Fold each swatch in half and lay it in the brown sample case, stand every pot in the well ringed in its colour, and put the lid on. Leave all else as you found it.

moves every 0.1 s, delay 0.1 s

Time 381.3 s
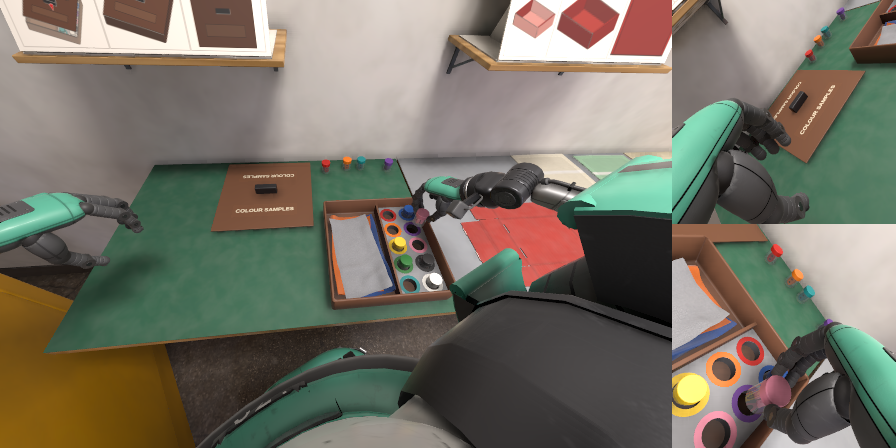C552 R562611343501600507450494586024t515527624i523567625m506565626r490543556l478542551e621539255 L414583302512597523456526414050t515486624i521421626m504421625r487421622l472418609e386562190 E470548

R505511485
R503517488
R503522491
R502523494500501499500
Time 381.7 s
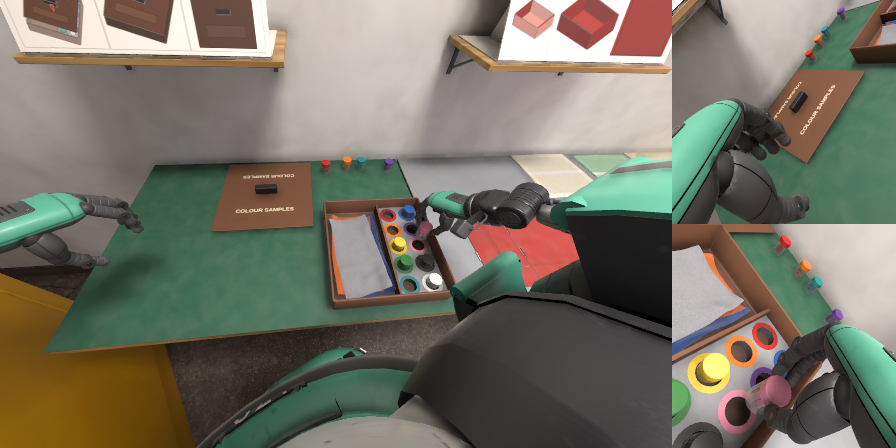C552 R564617337502600507451495587024t515527624i523567625m506565626r490543556l478542551e621538249 L414583302512597523456526414050t515486624i521421626m504421625r487421622l472418609e386562190 E470548

R501518497
R500509498500500500500
hold
hold
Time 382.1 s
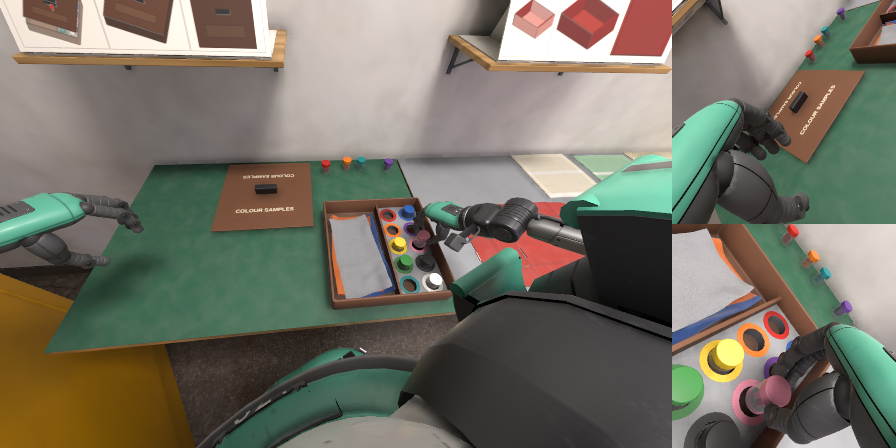C552 R565623335502600507451495587024t515527624i523567625m506565626r490543556l478542551e620540249 L414583302512597523456526414050t515486624i521421626m504421625r487421622l472418609e386562190 E470548

hold
hold
R501501501499500502500
R502502501498500504500
R501504501
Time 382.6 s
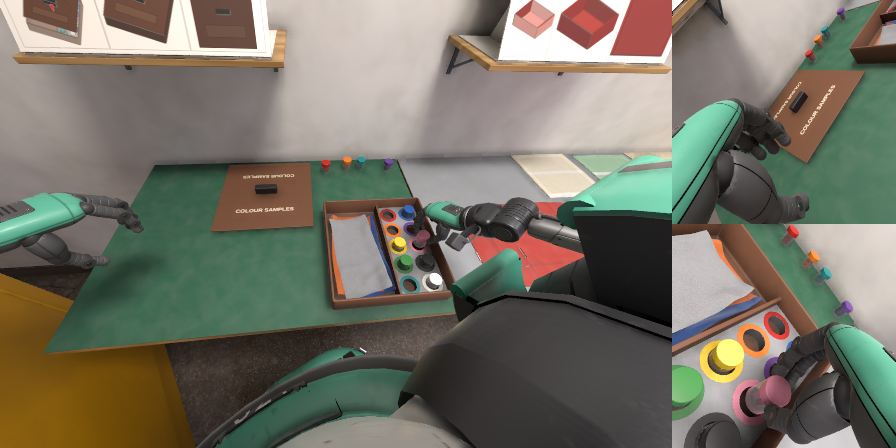C552 R565623336500600506451495587024t515527624i523567625m506565626r490543556l478542551e620540250 L414583302512597523456526414050t515486624i521421626m504421625r487421622l472418609e386562190 E470548

R500504500
R500504500
R500504500
R500506500
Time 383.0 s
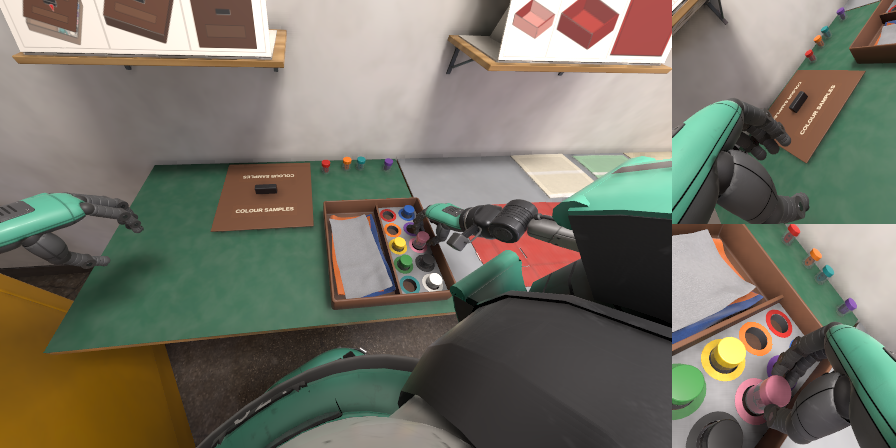C552 R565625336498600505451495587024t515527624i523567625m506565626r490543556l478542551e621539251 L414583302512597523456526414050t515486624i521421626m504421625r487421622l472418609e386562190 E470548

R500507500
R500509500
R500508500
R500505500
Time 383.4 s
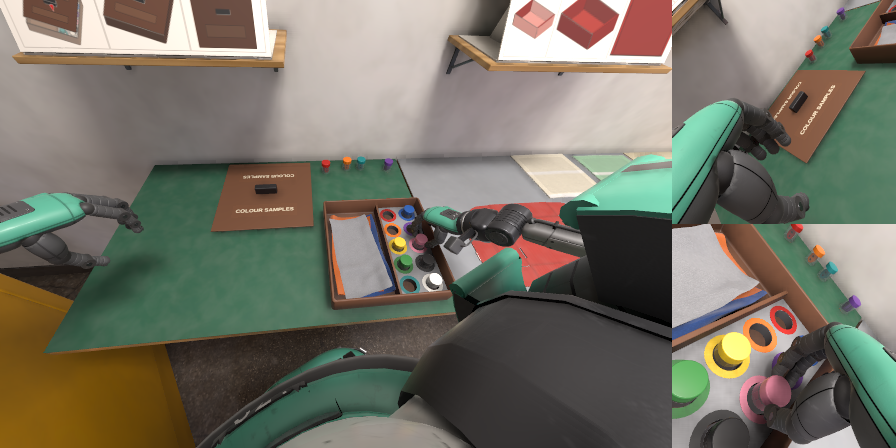C552 R565628336498600505452495587024t515527624i523567625m506565626r490543556l478542551e621541252 L414583302512597523456526414050t515486624i521421626m504421625r487421622l472418609e386562190 E470548

hold
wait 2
Rt500506499i500497499m500497499
Rt500499500i500499500m500499500
Ri500501500m500501500
